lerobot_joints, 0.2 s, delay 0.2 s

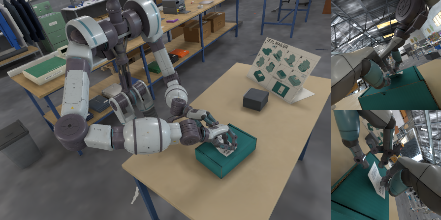R joints 68 44 -82 95 83 -22 -44, 710 -47 900, 41 19 -89, 18 94 28, 0, tips 17 57 147, 35 59 154, 4 65 155. L joints 12 14 -41 112 -59 -46 73, 619 -27 920, 76 -8 -64, -64 -7 -76, 12, tips 21 -35 154, 23 -81 155, 9 -54 93. Torso joints 556. Base. Camera 1049 -662 1673, -61 52 -60, 73 67 -17
{"right_j1.pos": 68.0, "right_j2.pos": 44.3, "right_j3.pos": -82.0, "right_j4.pos": 95.0, "right_j5.pos": 82.5, "right_j6.pos": -21.9, "right_j7.pos": -44.0, "right_grip.pos": 0, "right_thumb_x.pos": 16.6, "right_thumb_y.pos": 56.7, "right_thumb_z.pos": 147.2, "right_index_x.pos": 35.1, "right_index_y.pos": 58.6, "right_index_z.pos": 153.7, "right_middle_x.pos": 3.6, "right_middle_y.pos": 64.9, "right_middle_z.pos": 154.9, "left_j1.pos": 11.9, "left_j2.pos": 13.7, "left_j3.pos": -40.8, "left_j4.pos": 111.6, "left_j5.pos": -59.5, "left_j6.pos": -46.0, "left_j7.pos": 73.1, "left_grip.pos": 10, "left_thumb_x.pos": 21.5, "left_thumb_y.pos": -35.4, "left_thumb_z.pos": 153.5, "left_index_x.pos": 22.9, "left_index_y.pos": -81.0, "left_index_z.pos": 155.2, "left_middle_x.pos": 8.6, "left_middle_y.pos": -54.5, "left_middle_z.pos": 92.7, "t1.pos": 556.0, "forward.pos": 0.0, "left.pos": 0.0, "turn_left.pos": 0.0}

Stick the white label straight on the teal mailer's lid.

{"right_j1.pos": 67.7, "right_j2.pos": 43.8, "right_j3.pos": -82.4, "right_j4.pos": 93.8, "right_j5.pos": 81.8, "right_j6.pos": -21.6, "right_j7.pos": -44.5, "right_grip.pos": 0, "right_thumb_x.pos": 16.7, "right_thumb_y.pos": 57.6, "right_thumb_z.pos": 146.8, "right_index_x.pos": 33.8, "right_index_y.pos": 60.8, "right_index_z.pos": 154.1, "right_middle_x.pos": 5.0, "right_middle_y.pos": 62.0, "right_middle_z.pos": 153.3, "left_j1.pos": 12.5, "left_j2.pos": 13.6, "left_j3.pos": -40.6, "left_j4.pos": 111.2, "left_j5.pos": -59.1, "left_j6.pos": -45.9, "left_j7.pos": 73.0, "left_grip.pos": 10, "left_thumb_x.pos": 21.2, "left_thumb_y.pos": -35.4, "left_thumb_z.pos": 153.5, "left_index_x.pos": 22.9, "left_index_y.pos": -80.7, "left_index_z.pos": 155.1, "left_middle_x.pos": 7.8, "left_middle_y.pos": -54.4, "left_middle_z.pos": 92.8, "t1.pos": 554.4, "forward.pos": 0.0, "left.pos": 0.0, "turn_left.pos": 0.0}
